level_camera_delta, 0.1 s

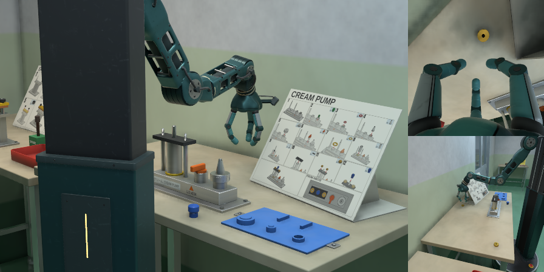R 131 451 1971, 0 100 -1, -35 -1 -94, 45, tips 0 -30 152, 27 16 152, -27 16 152. Base. Camera 1397, 0 22 98, 100 0 0

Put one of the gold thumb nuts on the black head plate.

R517531507501505500501t500499500i500500500m500500500 B500500500
